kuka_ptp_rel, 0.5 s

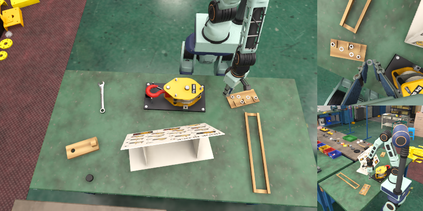R joints -17 17 -5 139 5 24 -36, 336 73 105, 0 1 -100, 69 -72 -1, 20. Torso joints 432. Base. Camera 920 -227 1096, -44 -5 -90, -7 100 -2

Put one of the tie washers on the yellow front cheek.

PTP_REL {A1 11.15, A2 -10.89, A3 -5.66, A4 0.43, A5 -2.43, A6 10.73, A7 -12.56}
GRIP(17.6)
